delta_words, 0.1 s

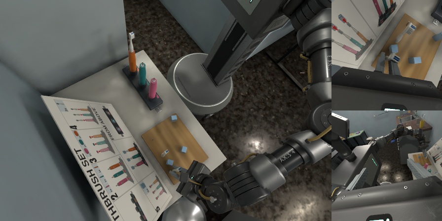R 76 212 689, 68 35 -64, -69 5 -72, 110. L 116 684 24, -49 81 32, 56 0 83, 12. Base. Camera 1500, 11 93 34, 99 -12 0

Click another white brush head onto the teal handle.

R right 0 L up 14 away 1 close 12 B500500500
